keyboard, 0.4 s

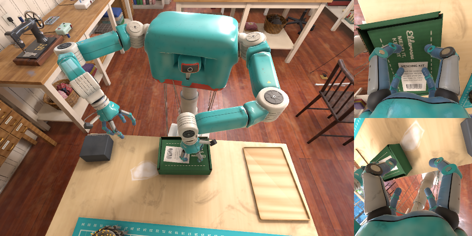R -237 565 359, 36 91 -22, -19 30 94, 85, tips 0 -50 123, 49 0 123, 0 49 123, -49 0 123. L 56 677 292, 15 99 -5, 58 -13 -81, 64, tips 0 39 123, 38 0 123, 0 -39 123, -38 0 123. Base. Camera 1683, -2 81 58, 100 2 0

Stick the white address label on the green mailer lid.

L> a1 f16 s1
